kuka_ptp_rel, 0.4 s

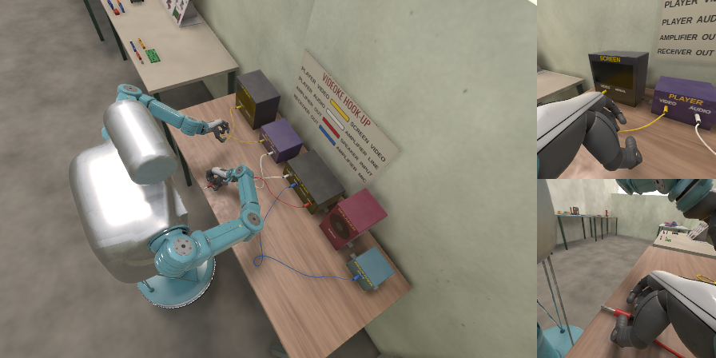R joints 66 1 -91 66 111 -60 -33, 319 121 15, -56 -3 -82, -5 100 0, 15, tips 18 26 106, 17 68 108, 7 44 74. L joints 36 69 -55 129 9 -63 130, 495 277 116, 45 -45 -77, -71 -71 0, 16, tips 17 -25 106, 17 -68 108, 7 -44 74. Torso joints 289. Base. Camera 107 -484 1196, 35 37 -86, 85 -52 13

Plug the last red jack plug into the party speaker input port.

R: PTP_REL {A1 -1.72, A2 -0.89, A3 -0.10, A4 -2.40, A5 -0.48, A6 0.04, A7 -2.17}
L: GRIP(15.7)
